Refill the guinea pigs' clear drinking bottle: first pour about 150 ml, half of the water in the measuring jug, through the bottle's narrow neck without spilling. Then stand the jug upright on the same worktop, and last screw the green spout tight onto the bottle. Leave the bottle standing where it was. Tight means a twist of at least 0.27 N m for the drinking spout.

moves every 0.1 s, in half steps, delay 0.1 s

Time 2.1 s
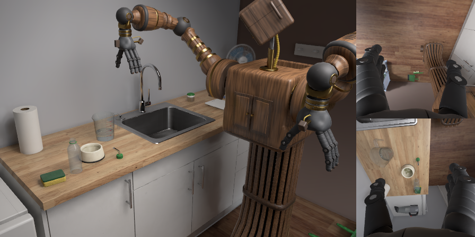C522 R435584624500600500571500430126t500425645i523574647m500574647r477574647e499541679 L594609460500600500429499570126t500576645i523426647m500426647r477426647e662524506

hold
R500500500496500499500
R498504500489498495500
R495508497478494490500
R491514494464492485500 L500498502
R490518489455490481500
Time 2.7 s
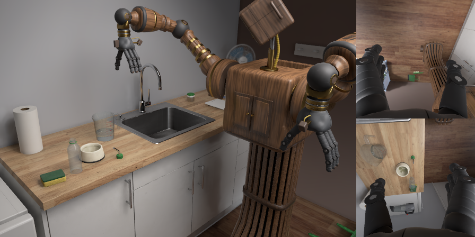C522 R434585622507598484573484434126t500425645i523574647m500574647r477574647e496548683 L595609459500600500429499570126t500576645i523426647m500426647r477426647e662524506

R489520485449486480500
R490520481447484481500
R491518479447484481500
R493516478447486483500
R495514476444486484500
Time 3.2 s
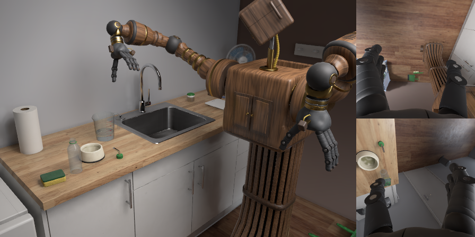C522 R432590616529576441574444463126t500425645i523574647m500574647r477574647e487572690 L594609460500600500429499570126t500576645i523426647m500426647r477426647e662524506

R495512476444486484500
R494510476444486484500
R494508472444484484500e482574491
R496506472446486487500e485554486
R498504475446488487500e485574484
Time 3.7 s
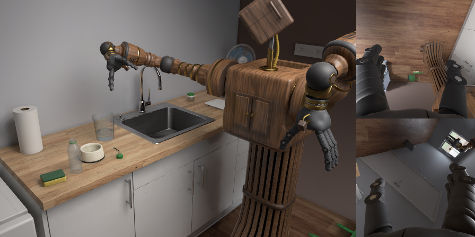C522 R431592609547531417566426510126t500425645i523574647m500574647r477574647e481596688 L594609460500600500429500570126t500576645i523426647m500426647r477426647e662524506

R497502477444488486500
R495502476441490488500
R494502476442492486500
R495502478444492486500
R498498481444492486500
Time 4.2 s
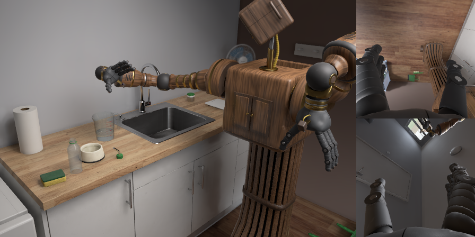C522 R430592603555478419555436554126t500425645i523574647m500574647r477574647e477621678 L594609460500600500429500570126t500576645i523426647m500426647r477426647e661524506

R498496483442494486500
R494500482442494484500
R491502479445494482500
R489504479445496482500
R490504481443498480500
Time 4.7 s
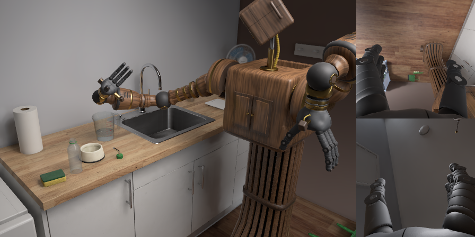C522 R428591598552433447544468584126t500425645i523574647m500574647r477574647e477642660 L594609460500600500429500570126t500576645i523426647m500426647r477426647e662524506

R491504486444498478500
R491506487446500477500
R488510489446500475500
R484516488447500473500
R483520484447500471500
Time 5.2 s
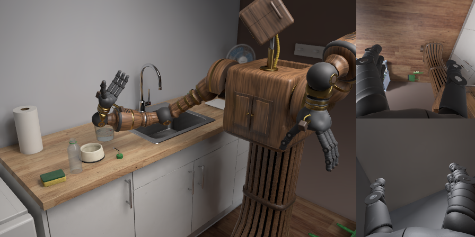C522 R424593595533406492540506591126t500425645i523574647m500574647r477574647e481655639 L594609460500600500429500570126t500576645i523426647m500426647r477426647e662524506

R482522481450500469500
R482524481452500468500
R482530481453500466500
R481536477454500462500
R478540472457498459500
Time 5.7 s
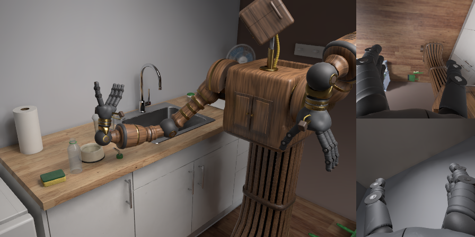C522 R418601591503407537547533582126t500425645i523574647m500574647r477574647e488661616 L594609460500600500429500570126t500576645i523426647m500426647r477426647e662524506

R478544470459498457500
R479548466459496457500
R480554464461496456500
R479558460464494452500
R480564454467492451500
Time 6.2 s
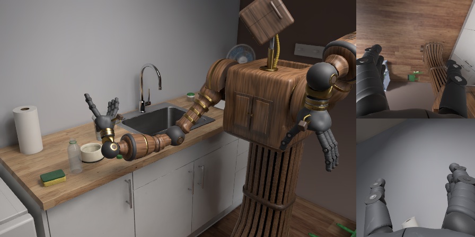C522 R411614583470430565559540570126t500425645i523574647m500574647r477574647e494662601 L594609460500600500429500570126t500576645i523426647m500426647r477426647e662524506

R483566451469492449500
R485570451471490448500
R486574449473488448500
R486578445476488447500
R488584446478486445500
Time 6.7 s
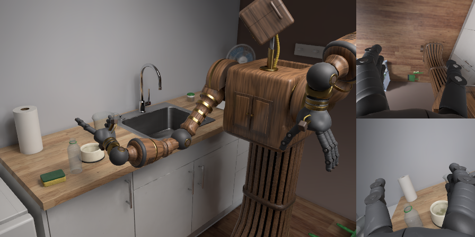C522 R406637567437478575571524567126t500425645i523574647m500574647r477574647e503659584 L594609460500600500429500570126t500576645i523426647m500426647r477426647e662524506

R490586448480484446500
R493586451482484448500
R496580458485486451500
R497562468489488462500
R498542481492492475500
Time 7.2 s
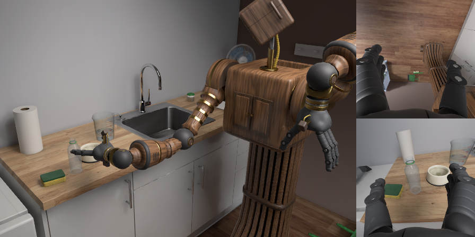C522 R404660555427520566568503574126t500425645i523574647m500574647r477574647e504655579 L594609460500600500429499570126t500576645i523426647m500426647r477426647e662524506

R500524492495494486500
hold
R500500500
hold
Rt500501500i500499500m500499500r500499500
R497500503t500509500i500491500m500491500r500491500
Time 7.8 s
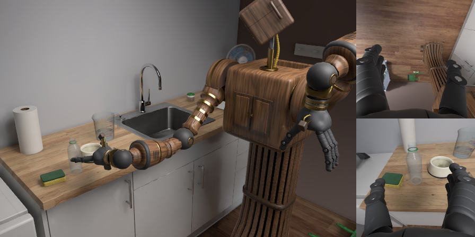C522 R403664553427526564566500575126t500425645i523574647m500574647r477574647e504655579 L594609460500600500429499570126t500576645i523426647m500426647r477426647e662524506

R492502506t500512500i500488500m500488500r500488500
R484506515t500511499i500489499m500489499r500489499
R474512521t500508499i500490499m500490499r500490499
R467518525t500507500i500489500m500489500r500489500
R462518530500500498500t500506500i500488500m500488500r500488500
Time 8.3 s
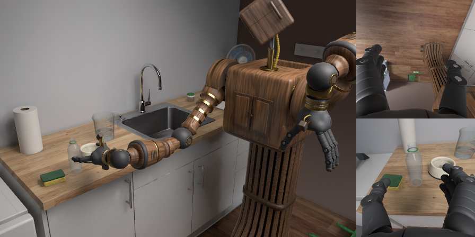C522 R399666557427526564566500575101t500438645i523558646m500558646r477558646e501655581 L594609460500600500429499570126t500576645i523426647m500426647r477426647e662524506

R461518532t500507500i500494500m500494500r500494500
R461520532t500507500i500495500m500495500r500495500
R459520531t500508499
R461518534t500501500i500497500m500497500r500497500
R464518530t500509500i500492500m500492500r500492500
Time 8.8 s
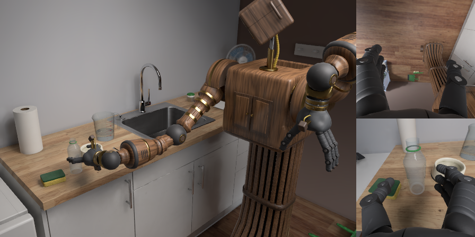C522 R388672565427526564566500575083t500448645i523548647m500548647r477548647e494652585 L595609460500600500429499570126t500576645i523426647m500426647r477426647e662524506

R464516528t500502500i500499500m500499500r500499500 L498500500
R472514522t500510500i500496500m500496500r500496500
R482508514t500501500i500503500m500503500r500503500
R492502506
R500500502
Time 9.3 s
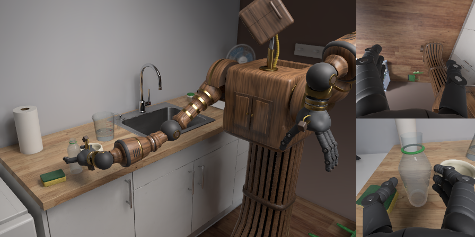C522 R381675571428526564566500575074t500453645i523545647m500545647r477545647e489648587 L594609459500600500429500570126t500576645i523426647m500426647r477426647e661524506

hold
R500500498
L500498500
Rt500501500i500499500m500499500r500499500
Rt500505500i500495500m500495500r500495500
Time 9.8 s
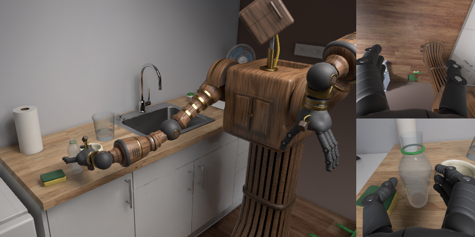C522 R380675571427526564566500575077t500452645i523546647m500546647r477546647e489648587 L594609460500600500429499570126t500576645i523426647m500426647r477426647e662524506

hold
Ri500495500m500495500r500495500
Rt500504500i500495500m500495500r500495500
Rt500504500i500495500m500495500r500495500 L500500500
Rt500504500i500495500m500495500r500495500
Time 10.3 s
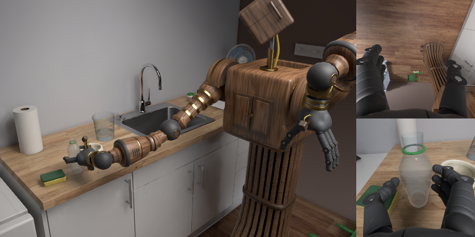C522 R380675571427526564566500575065t500457645i523540647m500540647r477540647e489648587 L594609459500600500429499570126t500576645i523426647m500426647r477426647e662524506

Rt500505500i500495500m500495500r500495500
R502498499t500505500i500495500m500495500r500495500
R501500496t500505500i500495500m500495500r500495500
R499500496t500505500i500495500m500495500r500495500
Rt500500499i500495500m500499500r500501500
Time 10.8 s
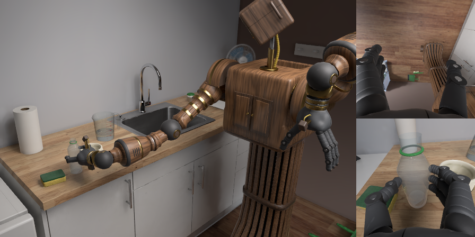C522 R381675571427526564566500575054t500462645i523533647m500534647r477534647e489648587 L594609459500600500429499570126t500576645i523426647m500426647r477426647e662524505

Rt500502499i500499500r500499500
Rt500506499i500499500m500498500r500498500
Rt500511498i500497499m500496499r500495499
R501500504t500512498i500496499m500495499r500494499 L498500501
Ri500495499m500494499
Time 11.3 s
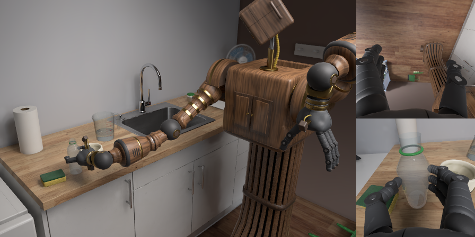C522 R381675571427526564566500575052t500463645i523532647m500533647r477534647e489648587 L594609459500600500429499570126t500576645i523426647m500426647r477426647e662524506

hold
Ri500495499 L501498502
Rr500494499
R502500500
R500500502 L498500500
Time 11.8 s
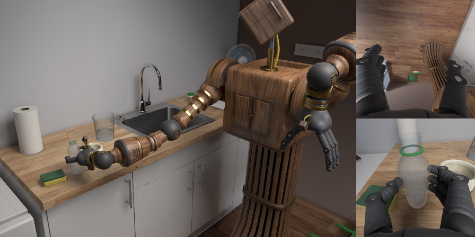C522 R381675571427526564566500575052t500463645i523532646m500533647r477534647e490648587 L595609460500600500429499570126t500576645i523426647m500426647r477426647e661524506

hold
hold
hold
hold
hold
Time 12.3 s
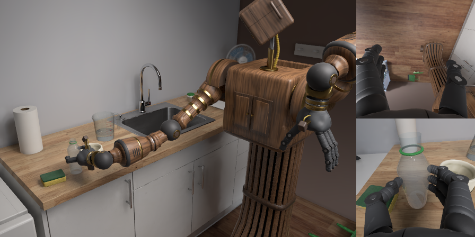C522 R381675571427526564566500575052t500463645i523532646m500533647r477533646e489648587 L594609460500600500429499570126t500576645i523426647m500426647r477426647e661524506

R500498500
R502494499
R507488498
R520484495
R534482496
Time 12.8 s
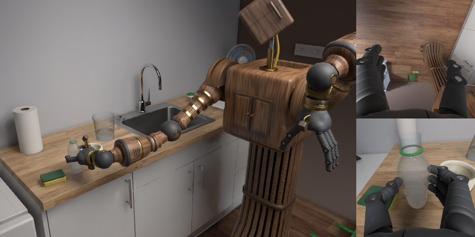C522 R382674571428526564566500575052t500463645i523532646m500533647r477533646e491651588 L594609459500600500429499570126t500576645i523426647m500426647r477426647e662524506

R551486494
R558494489 L501498502
R549506485 L500500498
R536512486
R520514493
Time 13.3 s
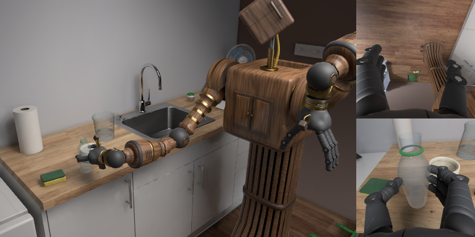C522 R395673568427526563566500575052t500463645i523532646m500533647r477533646e501661589 L594609460500600500429499570126t500576645i523426647m500426647r477426647e662524505

R511514498
R503508503
hold
R500500502
hold
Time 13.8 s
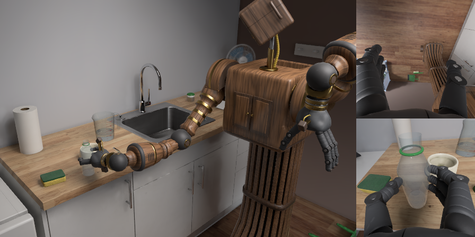C522 R396675567427526564566500575052t500463645i523532646m500533647r477534646e501661589 L594609460500600500429500570126t500576645i523426647m500426647r477426647e662524506

R501500502 L500498500
hold
R499500504 L498500501
hold
Rt500505500i500497500m500497500r500497500 L500500500
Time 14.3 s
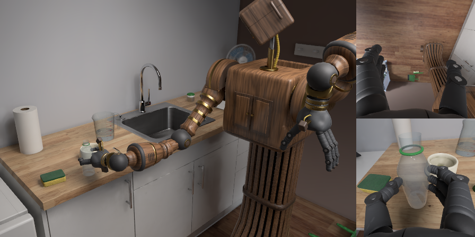C522 R397675568427526564566500575052t500463645i523532646m500533647r477533646e501662589 L594609460500600500429500570126t500576645i523426647m500426647r477426647e661524506

Rt500500501i500499500m500500501r500500501
Rt500499500i500502500m500502500r500502500
Rt500498500i500503500m500503500r500503500
Rt500497500i500504500m500504500r500504500
R500498498t500492500i500510500m500509500r500508500 L502498500
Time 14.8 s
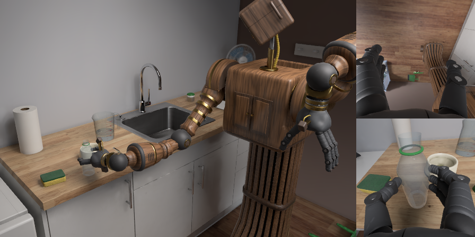C522 R396675568427526564566500575057t500461645i523535647m500536647r477536647e501662590 L594609460500600500429500570126t500576645i523426647m500426647r477426647e661524506

Rt500485500i500517500m500516500r500515500
Rt500481500i500523500m500522500r500522500
Rt500473500i500526500m500521500r500524500
Rt500476500i500523500m500523500r500523500
Rt500482499m500516499r500515499
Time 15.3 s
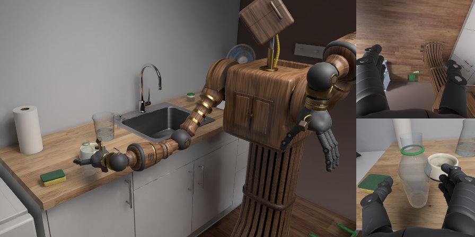C522 R396675568427526564566500575113t500433646i523566647m500564648r477566648e501661589 L594609459500600500429499570126t500576645i523426647m500426647r477426647e662524506

Rt500492499i500508499m500510499r500508499
R501498502t500496499
R500500498i500501500 L502500500
hold
hold
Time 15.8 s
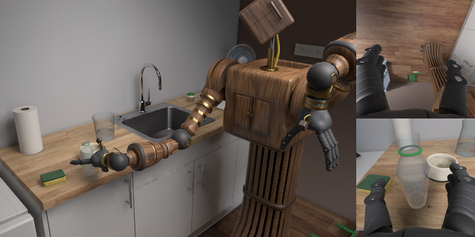C522 R397675568427526564566500575126t500424645i523574647m500574647r477574647e501661590 L594609460500600500429499570126t500576645i523426647m500426647r477426647e662524505

R500498500
hold
R504496499
R509494496
R514490491
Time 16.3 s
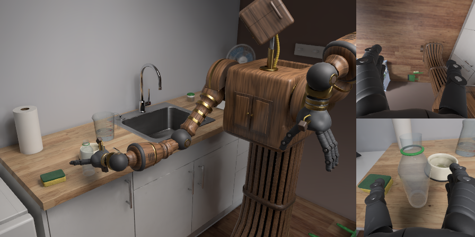C522 R397675567427526564566500575126t500424645i523574647m500574647r477574647e502662589 L594609460500600500429500570126t500576645i523426647m500426647r477426647e662524506

R523482483 L500498500
R531476475 L500498500
R541470469
R539472468 L502500500
R533476473
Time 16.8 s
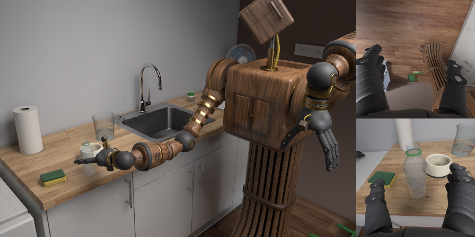C522 R406668559427526563566500575126t500424645i523574647m500574647r477574647e507662584 L595609460500600500429500570126t500576645i523426647m500426647r477426647e661524506

R526480479
R518486486
R510492494
hold
L500498502
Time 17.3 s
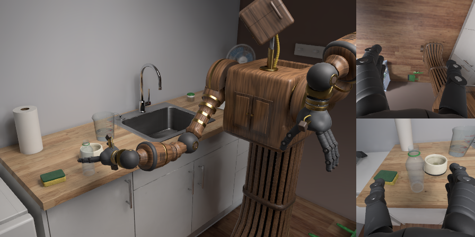C522 R410665556427526564566500575126t500424645i523574647m500574647r477574647e510662582 L594609460500600500429499570126t500576645i523426647m500426647r477426647e662524506

R500500498
hold
R500494502497502503500
R502486507492504508500
R504472515484508515500
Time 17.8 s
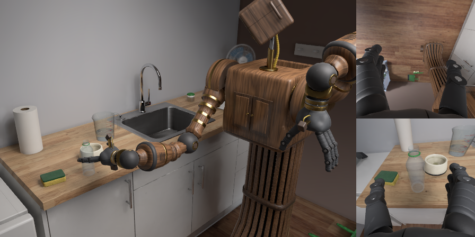C522 R410664557428526564567504574126t500424645i523574647m500574647r477574647e510662582 L594609459500600501429499570126t500576645i523426647m500426647r477426647e661524506

R504460519476512523500
R498452526469516527500
R490448541462520530500
R482452566463524524500
R475462595470526513500
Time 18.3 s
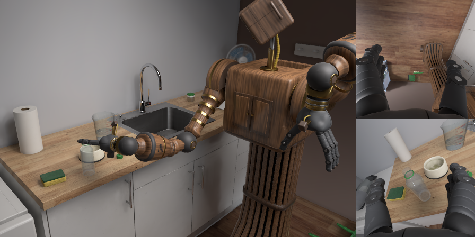C522 R409652567432529568573540556126t500424645i523574647m500574647r477574647e505662586 L594609459500600501429499570126t500576645i523426647m500426647r477426647e662524505

R470478616480522499500
R467496628492514484500
R470510631505508472500
R478520633513504464500
R493530632520500462500 L500500500
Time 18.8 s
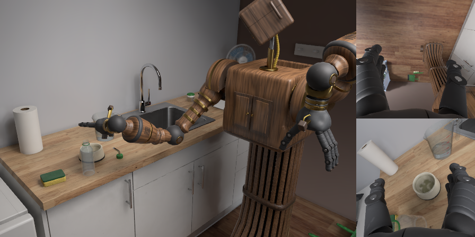C522 R401652601447541574585529544126t500424645i523574647m500574647r477574647e491663610 L594609459500600500429499570126t500576645i523426647m500426647r477426647e662524506

R508538629526496467500
R523542617530494476500
R538544598530494487500 L502498500
R538538571526496496500
R531524542518498502500 L500502498
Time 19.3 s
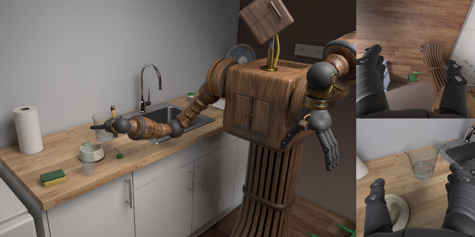C522 R408663630451531581586500552126t500424645i523574647m500574647r477574647e496669640 L595609460500600500429500570126t500576645i523426647m500426647r477426647e662524506

R520512519509498504500
R509504506503500503500
hold
hold
R500500498
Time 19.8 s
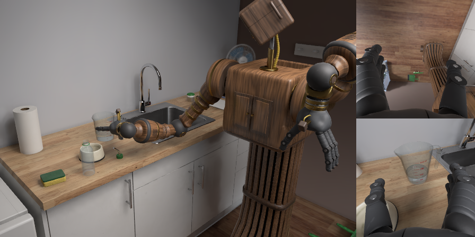C522 R411664633450526582585500552126t500424645i523574647m500574647r477574647e498671644 L594609459500600500429500570126t500576645i523426647m500426647r477426647e661524506

R498502501
R493506511
R485514527 L500498502
R475524543500498500500
R468528554
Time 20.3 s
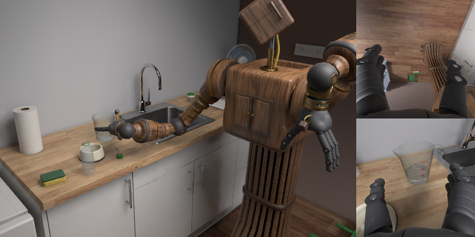C522 R408667637449526582585500552126t500424645i523574647m500574647r477574647e497670647 L594609459500600500429499570126t500576645i523426647m500426647r477426647e662524506

R467528562
R467522558
R470518546
R470516540
R470514540
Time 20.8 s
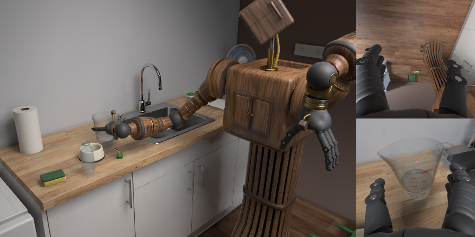C522 R398674653449526582585500553126t500424645i523574647m500574647r477574647e494663660 L594609460500600500429499570126t500576645i523426647m500426647r477426647e662524506

R474512541
R478510540
R484510533
R489506522
R493502511
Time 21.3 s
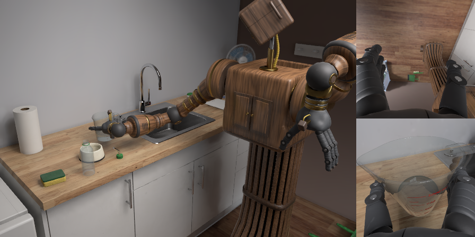C522 R392677662449526582585500553126t500424645i523574647m500574647r477574647e492659664 L594609460500600500429500570126t500576645i523426647m500426647r477426647e662524506

R501498506 L502500500
hold
hold
R500500502t500501500
Ri500495500m500495500r500495500
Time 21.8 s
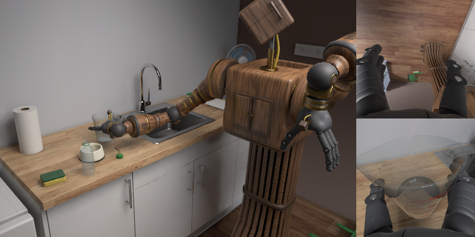C522 R392677663449526582585500553126t500424645i523574647m500574647r477574647e492659664 L594609460500600500429500570126t500576645i523426647m500426647r477426647e662524506

hold
Rm500496500r500495500
Ri500496499m500496499r500496499
Ri500496500m500496500r500496500
Ri500496500m500496500r500495500
Ri500495500m500495500r500495500 L502498500
Ri500499500r500495500
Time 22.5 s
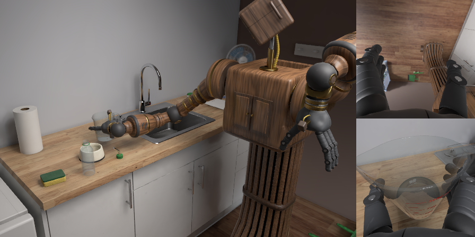C522 R392677663449526582585500553123t500424645i523565647m500565647r477564647e492659664 L594609460500600500429500570126t500576645i523426647m500426647r477426647e661524506

Ri500501500m500495500r500495500
Rt500506503i500498501m500499501r500498501
Rt500516505i500492501m500495501r500495501
R501498502t500525507i500487502m500490502r500490502
R500498500t500525506i500487502m500487502r500487502
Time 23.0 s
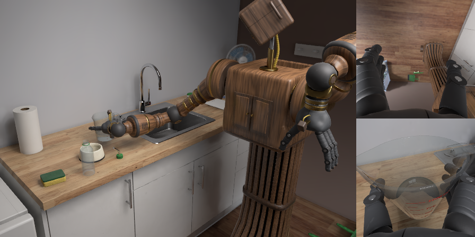C522 R393677663449526582585500553118t500427646i523564647m500563647r477561647e493659665 L594609460500600500429499570126t500576645i523426647m500426647r477426647e662524506

R499498498i500485502m500485502r500485502
R499498496i500484502
Rt500519504r500484502
hold
L501500502
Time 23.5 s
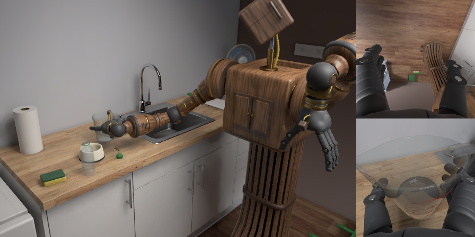C522 R392677663449526582585500553115t500430646i523564647m500562647r477561647e492659664 L594609459500600500429500570126t500576645i523426647m500426647r477426647e662524505

hold
R501498502
R501498502
hold
hold
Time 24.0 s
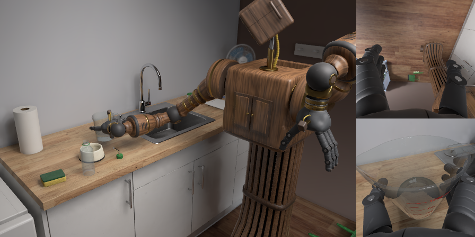C522 R392677663449526582585500553114t500430646i523563647m500562647r477561647e492659664 L594609459500600500429500570126t500576645i523426647m500426647r477426647e662524506

L502498500
R502498500
R500498500
L500500500
hold
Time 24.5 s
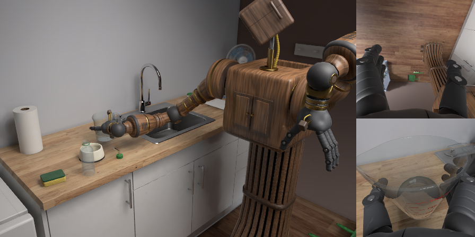C522 R392677663449526582585500553114t500430646i523563647m500562647r477561647e492659664 L594609459500600500429500570126t500576645i523426647m500426647r477426647e661524506

R503496503
hold
L502500500
R499496496
hold
